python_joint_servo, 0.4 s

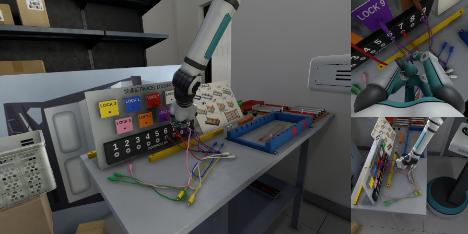R joints -58 54 96 -76 39 -81, 516 442 152, 65 -10 -75, -70 -44 -56, 24, tips 0 16 122, 12 -1 146, -15 -20 76, 12 -15 98, -11 -1 146. Torso joints 826. Base. Camera -194 640 386, 94 -23 -27, -25 -97 -7
arm.servo_j([-1.011, 0.936, 1.671, -1.326, 0.672, -1.406])
arm.gripper.move(0.024)
arm.move_thumb(0.000, 0.016, 0.122)
arm.move_index(0.012, -0.001, 0.146)
arm.move_middle(-0.015, -0.020, 0.076)
arm.move_ring(0.012, -0.015, 0.098)
arm.move_little(-0.011, -0.001, 0.146)
torso.move(0.826)
base.move(0.000, 0.000, 0.000)

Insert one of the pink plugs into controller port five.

arm.servo_j([-1.046, 1.099, 1.486, -1.346, 0.634, -1.464])
arm.gripper.move(0.031)
arm.move_thumb(0.000, 0.027, 0.105)
arm.move_index(-0.003, 0.000, 0.137)
arm.move_middle(-0.013, -0.017, 0.092)
arm.move_ring(0.012, -0.017, 0.094)
arm.move_little(0.005, 0.001, 0.136)
